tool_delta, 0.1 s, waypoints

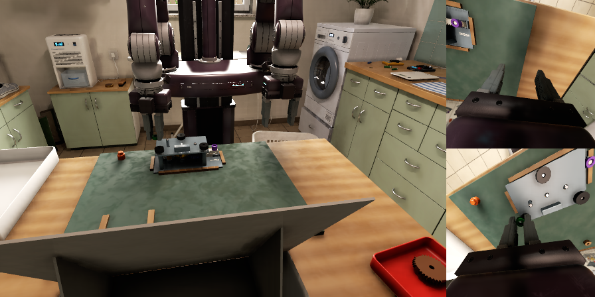R -184 323 646, -1 100 0, 100 1 -6, 18. L 157 296 683, 0 100 0, 99 0 17, 65. Base. Camera 444, 0 49 87, 100 -1 0

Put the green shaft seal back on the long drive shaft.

R522523497499501475498 L500500500500500500500 B501500500
